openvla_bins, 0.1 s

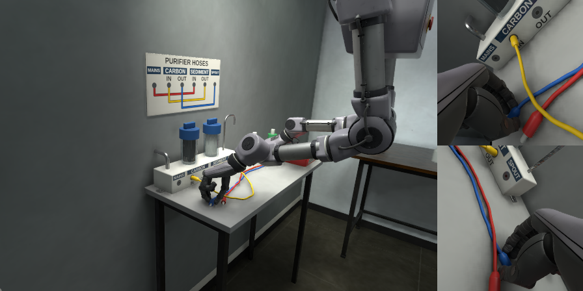R 237 75 1269, -5 85 52, -98 -14 13, 19, tips 14 27 125, 22 62 126, 5 61 125, -11 40 66, -27 38 59. L -20 176 873, -21 98 6, 90 21 -39, 11, tips 13 -33 124, 22 -59 125, 5 -58 123, -11 -40 65, -27 -38 59. Base. Camera 421, 4 -96 -27

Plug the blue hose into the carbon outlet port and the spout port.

128 128 128 128 128 128 0 129 140 123 128 122 126 128 122 125 128 127 127 128 128 127 128 128 128 128 128 128 0 128 130 129 128 128 129 128 128 128 128 128 127 128 128 127 128 128 128
